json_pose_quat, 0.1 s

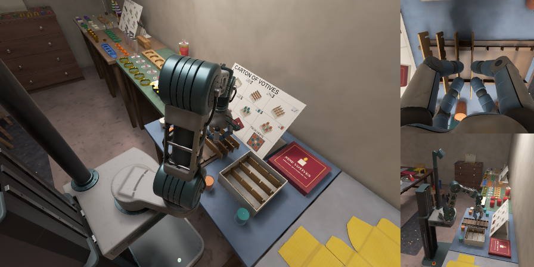R 442 -7 108, 2 -1 -100, -64 77 -2, 24, tips 0 -22 158, 22 0 158, 0 22 158, -22 0 158. Base. Camera 18 -337 694, 48 49 -73, 74 -67 4
{"arm": {"position": [0.442, -0.007, 0.108], "rotation": [0.008, -0.339, 0.941, -0.006], "gripper": 0.024, "thumb": [0.000, -0.022, 0.158], "index": [0.022, 0.000, 0.158], "middle": [0.000, 0.022, 0.158], "ring": [-0.022, 0.000, 0.158]}, "base": [0.000, 0.000, 0.000]}

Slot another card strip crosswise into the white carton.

{"arm": {"position": [0.434, 0.018, 0.102], "rotation": [0.000, -0.339, 0.941, 0.001], "middle": [0.000, 0.021, 0.157]}}
